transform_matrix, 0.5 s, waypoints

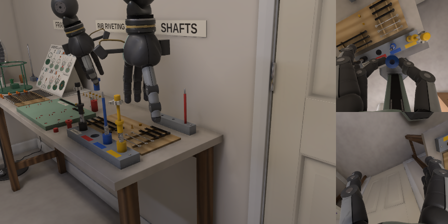R 483 -373 274, 0 0 -100, 0 100 0, 126, tips 0 -75 145, 23 74 147, 0 74 147, -23 74 147. L 421 19 260, 27 1 -96, -10 -99 -4, 20, tips 0 20 144, 23 -78 145, 0 -18 146, -23 -78 145. Base. Camera 325 -989 465, 30 90 -32, 94 -33 -4
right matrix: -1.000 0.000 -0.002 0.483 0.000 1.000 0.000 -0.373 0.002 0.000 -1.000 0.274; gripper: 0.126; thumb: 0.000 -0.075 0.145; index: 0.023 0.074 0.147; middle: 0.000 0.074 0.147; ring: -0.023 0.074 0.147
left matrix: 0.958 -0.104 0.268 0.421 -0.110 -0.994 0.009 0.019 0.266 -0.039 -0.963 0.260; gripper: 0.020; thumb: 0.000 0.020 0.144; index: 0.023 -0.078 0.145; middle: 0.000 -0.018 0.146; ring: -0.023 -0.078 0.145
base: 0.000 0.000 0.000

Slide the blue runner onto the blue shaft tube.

right matrix: -1.000 0.000 -0.002 0.483 0.000 1.000 0.001 -0.374 0.002 0.001 -1.000 0.274
left matrix: 0.958 -0.104 0.268 0.431 -0.110 -0.994 0.009 0.021 0.265 -0.038 -0.963 0.259; gripper: 0.006; thumb: 0.000 0.009 0.140; middle: 0.000 0.000 0.139; ring: -0.023 -0.079 0.145
